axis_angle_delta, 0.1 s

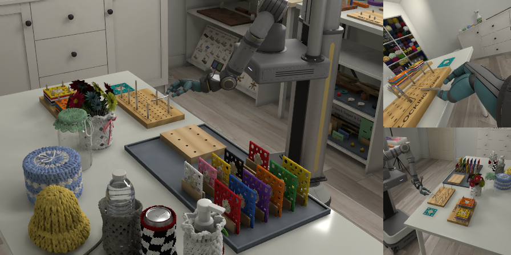R 503 165 28, 87 38 -31, 40 -92 0, 11, tips 13 23 104, 13 55 105, 5 37 63. Base. Camera 921 1975 828, -24 -86 -45, -97 26 1

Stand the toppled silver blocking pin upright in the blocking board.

position: 1.0 0.4 -0.3; gripper: 1.1; thumb: 0.0 0.0 0.0; index: -0.1 0.0 0.0; middle: 0.0 0.0 0.0
base: 0.0 0.0 0.0
